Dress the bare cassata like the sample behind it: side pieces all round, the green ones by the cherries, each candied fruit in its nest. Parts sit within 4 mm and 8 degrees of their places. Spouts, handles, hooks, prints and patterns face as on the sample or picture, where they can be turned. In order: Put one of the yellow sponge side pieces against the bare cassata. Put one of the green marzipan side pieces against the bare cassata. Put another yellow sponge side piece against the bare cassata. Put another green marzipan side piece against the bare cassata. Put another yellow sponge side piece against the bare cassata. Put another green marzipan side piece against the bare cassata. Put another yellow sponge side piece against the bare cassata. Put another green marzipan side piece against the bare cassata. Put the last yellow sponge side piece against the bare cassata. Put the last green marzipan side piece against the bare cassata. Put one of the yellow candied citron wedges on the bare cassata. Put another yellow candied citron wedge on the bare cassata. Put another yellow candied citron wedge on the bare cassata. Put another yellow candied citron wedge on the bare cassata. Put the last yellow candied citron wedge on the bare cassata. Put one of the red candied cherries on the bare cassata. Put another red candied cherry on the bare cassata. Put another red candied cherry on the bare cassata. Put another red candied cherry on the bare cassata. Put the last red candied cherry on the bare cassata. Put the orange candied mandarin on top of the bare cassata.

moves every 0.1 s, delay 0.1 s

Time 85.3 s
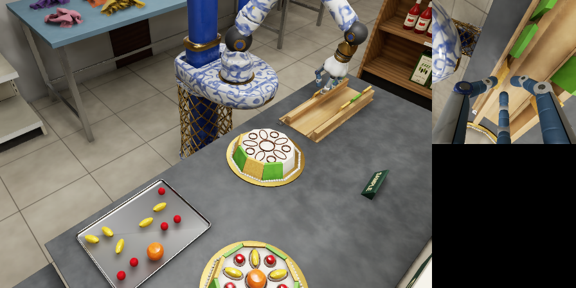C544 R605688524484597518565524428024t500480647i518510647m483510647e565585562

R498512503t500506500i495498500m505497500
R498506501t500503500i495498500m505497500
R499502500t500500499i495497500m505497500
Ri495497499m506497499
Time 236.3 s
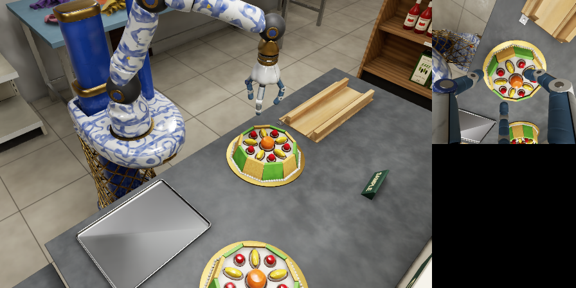C544 R535663467500600500567500426080t500452647i542524647m459524647e457580472

R496496511
hold
hold
hold
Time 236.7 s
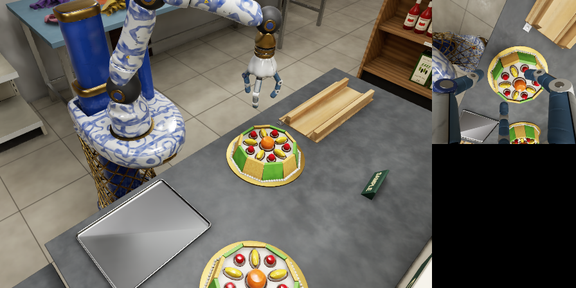C544 R534661472500600500567500426080t500452647i542524647m458524647e455579474

hold
hold
hold
hold
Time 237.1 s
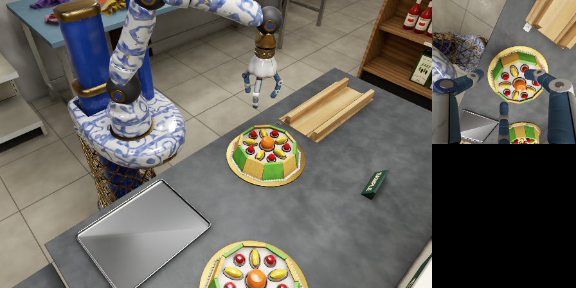C544 R534661472500600500567501426080t500452647i542524647m458524647e455579474

hold
hold
hold
